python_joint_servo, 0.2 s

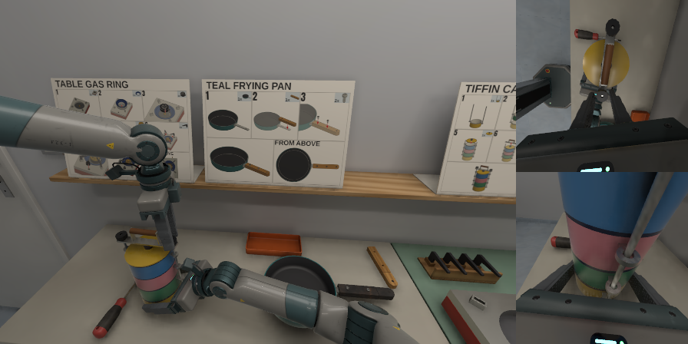R joints 50 0 -79 83 -130 34 -2, 538 344 26, 16 85 -49, 98 -18 0, 115. L joints 130 44 -131 116 -69 70 161, 533 270 247, 0 0 -100, 97 23 0, 35. Torso joints 730. Base. Head 5 28. Camera 147 10 663, 88 8 -47, 9 -100 0
right.servo_j([0.867, -0.009, -1.381, 1.457, -2.267, 0.589, -0.034])
right.gripper.move(0.115)
left.servo_j([2.266, 0.772, -2.288, 2.028, -1.206, 1.214, 2.815])
left.gripper.move(0.035)
torso.move(0.730)
base.move(0.000, 0.000, 0.000)
head.move(0.088, 0.490)

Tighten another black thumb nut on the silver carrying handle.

right.servo_j([0.870, -0.010, -1.382, 1.455, -2.265, 0.594, -0.032])
right.gripper.move(0.105)
left.servo_j([2.267, 0.772, -2.287, 2.025, -1.203, 1.216, 2.812])
left.gripper.move(0.000)
